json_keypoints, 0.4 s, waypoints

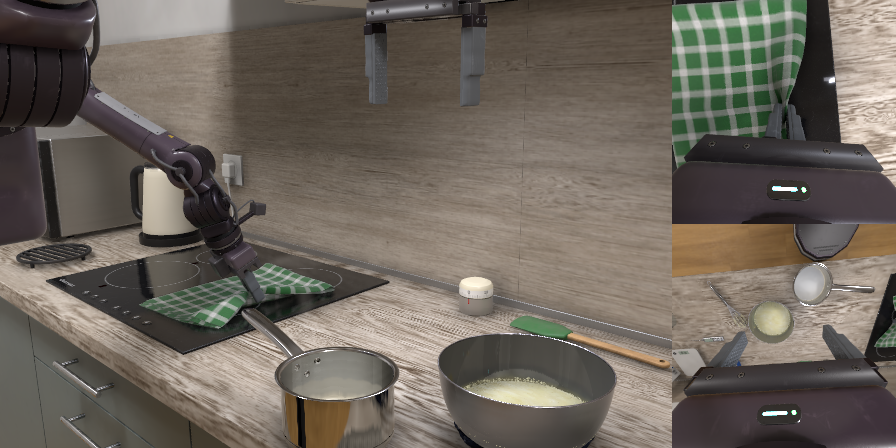R 421 -386 423, 0 0 -100, 0 100 0, 110. L 602 170 32, 44 -4 -90, -19 -98 -5, 7. Camera -128 -831 446, 67 71 -22, 72 -69 -3
{"right": {"points": [421.5, -386.5, 542.9, 421.5, -451.1, 422.7, 421.3, -321.1, 423.1]}, "left": {"points": [549.5, 175.2, 139.3, 599.7, 156.8, 31.1, 604.9, 182.9, 32.3]}}

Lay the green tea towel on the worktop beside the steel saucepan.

{"right": {"points": [420.0, -387.1, 543.1, 420.2, -451.7, 422.9, 420.1, -321.7, 423.3]}, "left": {"points": [548.6, 148.4, 180.6, 598.8, 130.0, 72.3, 604.1, 156.5, 73.6]}}
